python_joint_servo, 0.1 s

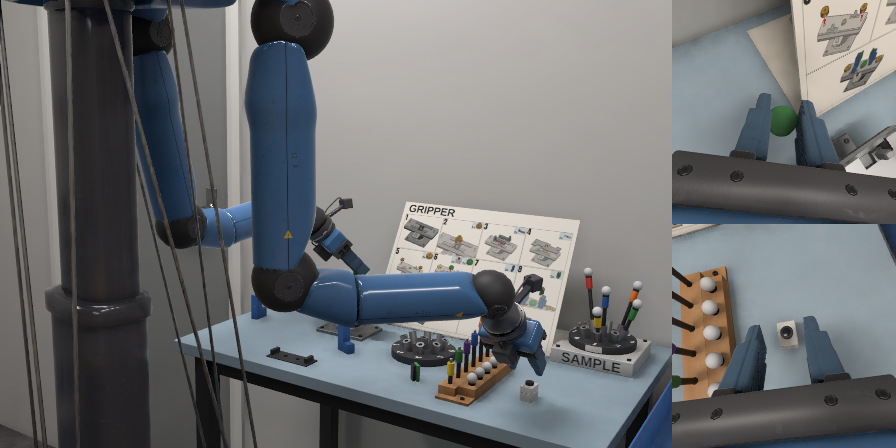R joints 31 -7 98 34 -58 128, 500 -344 74, 70 14 -70, 19 -98 0, 38. L joints 7 6 91 24 -59 144, 617 205 119, 65 -27 -71, -40 -92 -1, 26. Torso joints 817. Base. Camera -595 -1072 549, 65 73 -18, 75 -66 1
right.servo_j([0.540, -0.127, 1.704, 0.594, -1.020, 2.236])
right.gripper.move(0.038)
left.servo_j([0.128, 0.105, 1.592, 0.427, -1.030, 2.508])
left.gripper.move(0.026)
torso.move(0.817)
base.move(0.000, 0.000, 0.000)

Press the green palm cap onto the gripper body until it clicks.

left.servo_j([0.088, -0.011, 1.783, 0.397, -1.143, 2.533])
left.gripper.move(0.016)
